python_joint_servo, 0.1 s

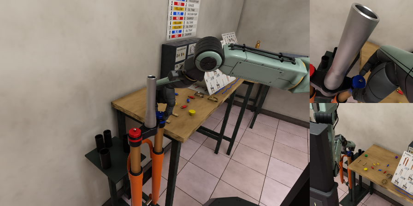R joints -19 -13 113 -25 -72 55, 485 74 307, 7 12 -99, 85 -52 0, 22, tips 19 29 148, 20 85 150, 8 54 76, -13 52 67. Torso joints 819. Base. Camera 300 551 622, 35 -80 -48, -91 -42 3
arm.servo_j([-0.333, -0.219, 1.969, -0.428, -1.251, 0.958])
arm.gripper.move(0.022)
arm.move_thumb(0.019, 0.029, 0.148)
arm.move_index(0.020, 0.085, 0.150)
arm.move_middle(0.008, 0.054, 0.076)
arm.move_ring(-0.013, 0.052, 0.067)
torso.move(0.819)
base.move(0.000, 0.000, 0.000)

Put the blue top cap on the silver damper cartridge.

arm.servo_j([-0.235, -0.244, 1.990, -0.256, -1.142, 0.645])
arm.gripper.move(0.021)
arm.move_thumb(0.018, 0.029, 0.148)
arm.move_index(0.020, 0.084, 0.150)
